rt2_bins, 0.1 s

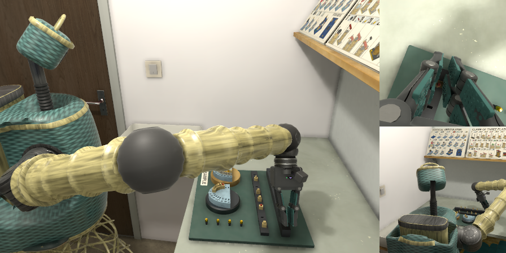R 814 -264 74, -2 -47 -88, -100 3 0, 12. Base. Camera 555 -885 646, -2 91 -40, 100 0 -4

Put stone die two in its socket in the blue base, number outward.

0 128 129 136 128 128 130 255 128 128 128
